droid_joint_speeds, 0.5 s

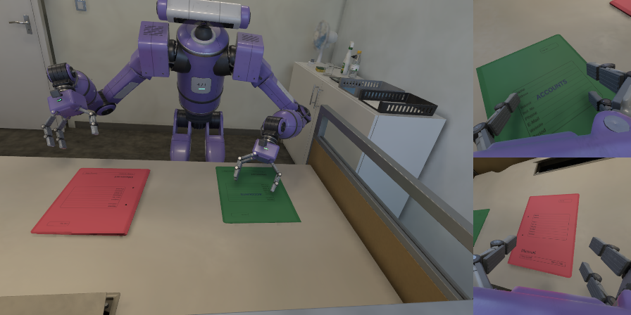R joints 10 40 51 129 -104 88 14, 441 -414 148, 62 30 -73, -3 -92 -40, 128. L joints 21 53 -4 132 -140 59 24, 521 193 34, 61 -35 -71, -36 -92 14, 128. Torso joints 362. Camera 1353 -28 609, -86 15 -48, 12 99 10

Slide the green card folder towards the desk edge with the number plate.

[0.00, 0.00, 0.00, 0.00, 0.00, 0.00, 0.00, 0.00, -0.02, -0.05, -0.05, -0.07, -0.06, -0.07, -0.05, 0.00, 0.000]
